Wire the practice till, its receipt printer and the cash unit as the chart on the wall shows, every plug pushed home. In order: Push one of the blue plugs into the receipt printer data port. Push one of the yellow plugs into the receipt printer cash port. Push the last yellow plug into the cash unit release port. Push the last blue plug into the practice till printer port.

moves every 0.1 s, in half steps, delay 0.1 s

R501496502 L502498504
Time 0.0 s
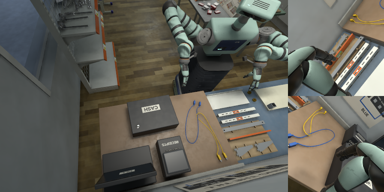C560 R567682389500600500503500400081t513490603i518589604m503590605e542617480 L670678379500600500497500600081t513510603i518411604m503410605e744638400

R502490504e500490496 L502490504e501482506
R503474505498500501500e505470497 L502474504498500501500e501444520
R501458506e504452498 L503458505e501416530
R501448506e500446496 L502446508e499412534
R501444506e497448495 L503442505e497420530
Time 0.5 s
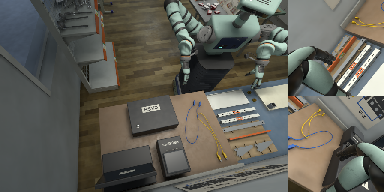C560 R567674389500600499503499400081t513490603i518589604m503590605e544608480 L670670380500600499496501600081t513510603i518411604m503410605e744621406

R501450502e493456495 L503450501e497434526
R502458499e489464492 L502460499500500500500e496446520
R502464499e488468493 L502466499e494452516
R501462502e488468494 L503464501e497452517
R502460504e488468494 L501460502e497450517
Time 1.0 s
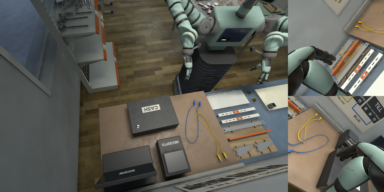C560 R567661389500600500503500400081t513490603i518589604m503590605e542596480 L670657379500600499496501600081t513510603i518411604m503410605e744604413

R503462501e487470491 L503462501e494450516
R502472499e485476487 L503474501e494456512
Re489488487 L502490499503500501500e495474507
R502496499500500500500
R502498499 L503500501500500500500
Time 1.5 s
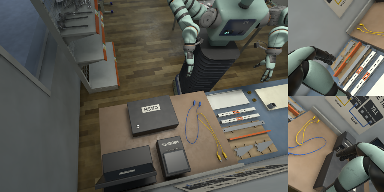C560 R567658389500600500503500400081t513490603i518589604m503590605e539591478 L670654379500600501496499600081t513510603i518411604m503410605e742595416

R503494501500500500500
hold
hold
L502494504 B501498499
B503493497
